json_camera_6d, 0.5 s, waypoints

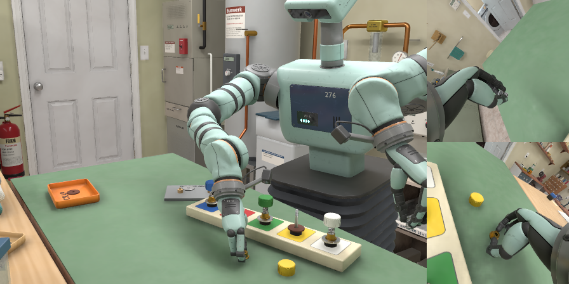R 56 220 807, 18 96 21, -14 23 -96, 9, tips 15 23 90, 16 52 92, 6 37 53. L 309 119 667, 0 97 23, -55 -19 81, 5, tips 13 -29 104, 20 -47 106, 5 -47 106. Base. Camera 1263, 0 -97 -23
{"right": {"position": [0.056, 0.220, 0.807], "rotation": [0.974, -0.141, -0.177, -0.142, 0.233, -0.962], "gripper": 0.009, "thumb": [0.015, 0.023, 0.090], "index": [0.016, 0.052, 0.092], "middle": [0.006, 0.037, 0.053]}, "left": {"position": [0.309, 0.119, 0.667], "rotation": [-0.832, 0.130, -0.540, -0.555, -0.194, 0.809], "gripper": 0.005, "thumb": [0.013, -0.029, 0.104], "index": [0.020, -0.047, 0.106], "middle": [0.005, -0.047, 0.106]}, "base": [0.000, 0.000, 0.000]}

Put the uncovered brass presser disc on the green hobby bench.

{"right": {"position": [0.055, 0.192, 0.800], "rotation": [0.974, -0.141, -0.178, -0.142, 0.233, -0.962], "gripper": 0.016, "thumb": [0.014, 0.019, 0.090], "index": [0.015, 0.059, 0.092], "middle": [0.006, 0.037, 0.061]}, "left": {"position": [0.309, 0.119, 0.667], "rotation": [-0.832, 0.130, -0.540, -0.555, -0.194, 0.809], "gripper": 0.000, "thumb": [0.014, -0.036, 0.102], "index": [0.019, -0.041, 0.104], "middle": [0.005, -0.045, 0.105]}, "base": [0.000, 0.000, 0.000]}
